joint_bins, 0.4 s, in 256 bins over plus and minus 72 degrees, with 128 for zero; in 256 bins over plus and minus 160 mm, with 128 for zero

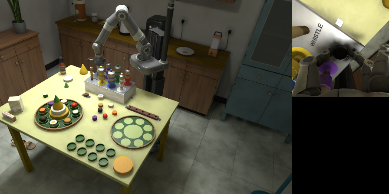R joints 8 29 -24 126 15 34 61, 428 -211 977, 0 0 -100, -50 -86 0, 38, tips 0 -32 175, 30 118 163, 0 29 177, -30 117 164. Torso joints 872. Base. Camera 1183 1558 2133, -49 -63 -60, -82 56 8

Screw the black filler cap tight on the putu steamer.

110 134 107 128 148 135 189 62 128 117 131 128 131 126 128 145 133 128 131 126 128 128 128 128
